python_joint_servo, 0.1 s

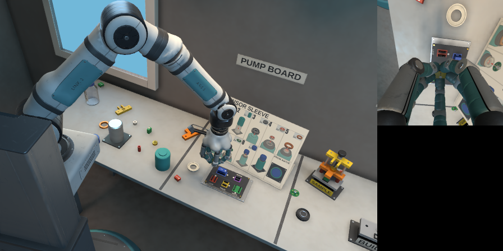R joints 62 37 102 0 41 -1, 310 -476 892, 0 1 -100, 47 -88 0, 14, tips 0 -13 146, 12 -5 145, 9 13 146, -9 12 147, -14 -4 146. Torso joints 703. Base. Camera -483 -491 1754, 74 11 -67, 21 -98 6
arm.servo_j([1.089, 0.652, 1.782, 0.005, 0.711, -0.011])
arm.gripper.move(0.014)
arm.move_thumb(0.000, -0.013, 0.146)
arm.move_index(0.012, -0.005, 0.145)
arm.move_middle(0.009, 0.013, 0.146)
arm.move_ring(-0.009, 0.012, 0.147)
arm.move_little(-0.014, -0.004, 0.146)
torso.move(0.703)
base.move(0.000, 0.000, 0.000)

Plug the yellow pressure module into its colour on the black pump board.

arm.servo_j([1.137, 0.734, 1.652, 0.008, 0.750, 0.052])
arm.gripper.move(0.016)
arm.move_thumb(-0.001, 0.008, 0.132)
arm.move_index(-0.013, 0.009, 0.124)
arm.move_middle(-0.013, -0.014, 0.120)
arm.move_ring(0.012, -0.018, 0.118)
arm.move_little(0.018, 0.007, 0.119)
